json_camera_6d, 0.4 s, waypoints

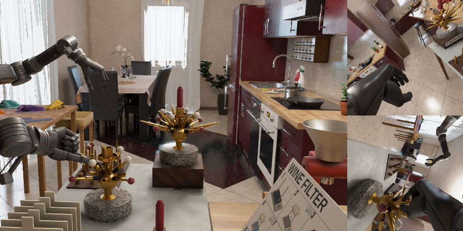R -242 116 979, 82 38 41, -37 -20 91, 0, tips 15 36 125, 16 57 126, 7 45 64, -10 42 57, -22 42 51. L -337 -121 1583, 7 98 21, -99 9 -7, 26, tips 15 -26 125, 21 -67 125, 4 -67 125, -12 -67 122, -28 -70 109. Base. Camera 1391, 2 -98 -20
{"right": {"position": [-0.242, 0.116, 0.979], "rotation": [-0.431, 0.902, 0.021, -0.366, -0.196, 0.910], "gripper": 0.000, "thumb": [0.015, 0.036, 0.125], "index": [0.016, 0.057, 0.126], "middle": [0.007, 0.045, 0.064], "ring": [-0.010, 0.042, 0.057], "little": [-0.022, 0.042, 0.051]}, "left": {"position": [-0.337, -0.121, 1.583], "rotation": [0.087, 0.202, -0.975, -0.993, 0.090, -0.070], "gripper": 0.026, "thumb": [0.015, -0.026, 0.125], "index": [0.021, -0.067, 0.125], "middle": [0.004, -0.067, 0.125], "ring": [-0.012, -0.067, 0.122], "little": [-0.028, -0.070, 0.109]}, "base": [0.000, 0.000, 0.000]}

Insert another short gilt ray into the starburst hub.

{"right": {"position": [-0.242, 0.116, 0.979], "rotation": [-0.431, 0.902, 0.020, -0.370, -0.196, 0.908], "gripper": 0.003, "thumb": [0.015, 0.033, 0.125], "index": [0.016, 0.058, 0.126], "middle": [0.007, 0.045, 0.064], "ring": [-0.010, 0.041, 0.057], "little": [-0.022, 0.042, 0.051]}, "left": {"position": [-0.337, -0.121, 1.584], "rotation": [0.088, 0.201, -0.976, -0.993, 0.090, -0.071], "gripper": 0.025, "thumb": [0.015, -0.027, 0.125], "index": [0.021, -0.067, 0.125], "middle": [0.003, -0.067, 0.125], "ring": [-0.012, -0.067, 0.122], "little": [-0.028, -0.070, 0.109]}, "base": [0.000, 0.000, 0.000]}
